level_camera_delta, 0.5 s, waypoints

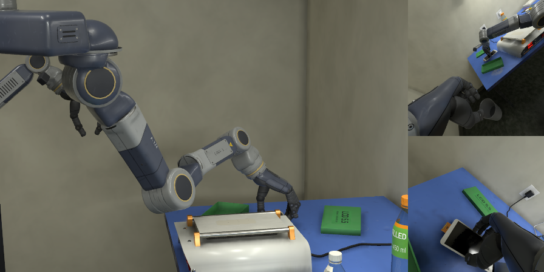R 185 579 1721, 2 100 0, 99 -2 11, 50, tips 14 11 125, 21 75 125, 4 77 126, -12 70 122, -27 88 110. L -323 371 1860, 11 99 0, -99 11 -3, 24, tips 15 -27 124, 21 -66 125, 4 -66 125, -12 -66 121, -28 -69 109. Camera 611, 0 21 98, 100 1 0

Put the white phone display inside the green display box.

R448467515500522490485t501517498i500490498m500495499r500500500l500501500 L499500499500500500499t500500500m500501500l500500500
